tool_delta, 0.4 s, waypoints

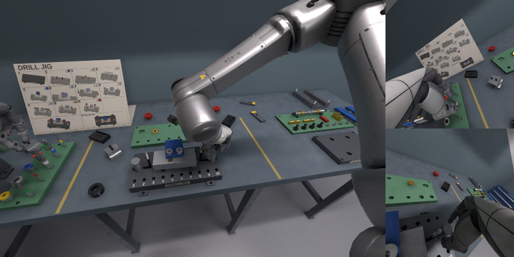R 70 389 326, 0 100 -1, 66 1 75, 21, tips 14 25 134, 16 77 136, 7 47 80, -11 43 71. L -437 273 259, 0 100 0, 38 0 -93, 6, tips 16 -34 134, 17 -67 135, 7 -47 80, -11 -43 71. Base. Head -9 41. Camera 464, 0 66 75, 100 0 0

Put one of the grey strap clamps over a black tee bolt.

R494635445500500516502t500498500i500501500m499500500r500500500 L501501500500500500499t500500499i500500500m500500500r500500500 B500500500 E501500
